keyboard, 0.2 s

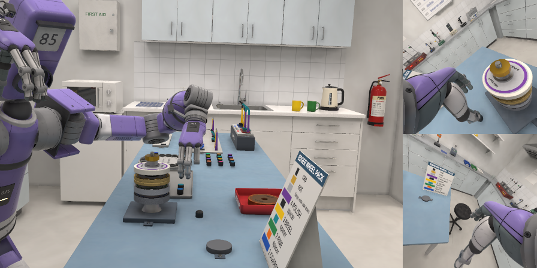R -335 64 779, 0 100 0, 88 0 -48, 96, tips 15 -12 123, 21 106 124, 4 106 125, -13 107 122. L -32 295 1136, 0 100 -1, 10 1 100, 55, tips 15 -12 124, 24 -82 125, 6 -81 125, -10 -40 65. Base. Camera 427, 1 17 99, 100 -3 0

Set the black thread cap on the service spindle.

L> d24 f37 s1
